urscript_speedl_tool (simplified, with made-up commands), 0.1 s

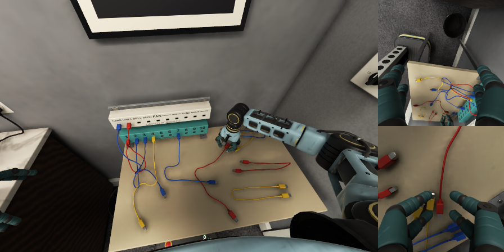R 188 614 381, -1 100 -1, -84 0 55, 27, tips 19 -21 131, 19 22 131, -19 22 131, -19 -22 131. L -474 428 97, 25 96 9, -32 -1 95, 112, tips 18 66 131, 19 -66 131, -19 -66 131, -19 66 131. Base. Camera 1449, 0 77 63, 100 0 0

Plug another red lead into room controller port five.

right: speedl(in_tool([-0.039, 0.009, 0.011, -0.04, 0.24, 0.00]), a=5)
right: rq_move(193)
right: set_thumb([0.000, 0.000, 0.000])
right: set_index([0.000, 0.000, 0.000])
right: set_middle([0.000, 0.000, 0.000])
right: set_ring([0.000, 0.000, 0.000])
left: speedl(in_tool([0.000, 0.000, 0.000, 0.00, 0.00, 0.00]), a=5)
left: rq_move(0)
left: set_thumb([0.000, 0.000, 0.000])
left: set_index([0.000, 0.000, 0.000])
left: set_middle([0.000, 0.000, 0.000])
left: set_ring([0.000, 0.000, 0.000])
set_base([0.000, 0.000, 0.00])
